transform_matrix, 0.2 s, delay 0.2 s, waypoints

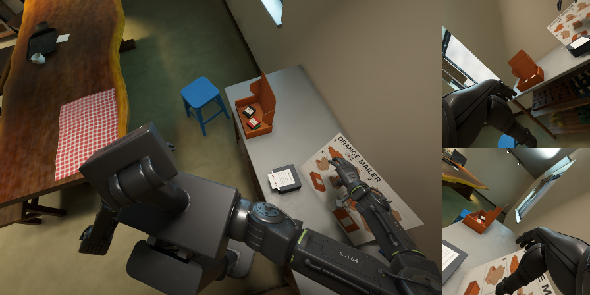R 371 -422 287, 31 20 -93, 84 40 37, 78, tips 13 -6 104, 18 84 106, 3 85 106, -11 85 102, -23 85 88. L 270 300 222, 33 -19 -93, -80 46 -38, 78, tips 13 6 105, 17 -84 106, 3 -85 105, -11 -85 102, -23 -84 88. Base. Camera 17 -200 1119, 36 26 -89, 33 -94 -14
right matrix: -0.440 0.841 0.315 0.371 0.897 0.397 0.195 -0.422 0.040 0.368 -0.929 0.287; gripper: 0.078; thumb: 0.013 -0.006 0.104; index: 0.018 0.084 0.106; middle: 0.003 0.085 0.106; ring: -0.011 0.085 0.102; little: -0.023 0.085 0.088
left matrix: -0.499 -0.802 0.327 0.270 -0.866 0.462 -0.190 0.300 0.001 -0.378 -0.926 0.222; gripper: 0.078; thumb: 0.013 0.006 0.105; index: 0.017 -0.084 0.106; middle: 0.003 -0.085 0.105; ring: -0.011 -0.085 0.102; little: -0.023 -0.084 0.088
base: 0.000 0.000 0.000

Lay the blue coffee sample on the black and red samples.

right matrix: 0.063 0.984 0.169 0.282 0.997 -0.070 0.037 -0.622 0.049 0.167 -0.985 0.267; gripper: 0.079; index: 0.018 0.084 0.105; middle: 0.003 0.085 0.105; little: -0.023 0.084 0.088
left matrix: -0.499 -0.802 0.327 0.271 -0.866 0.462 -0.189 0.298 0.001 -0.378 -0.926 0.222; gripper: 0.079; thumb: 0.013 0.007 0.105; middle: 0.003 -0.085 0.106; ring: -0.011 -0.086 0.102
base: 0.000 0.000 0.001
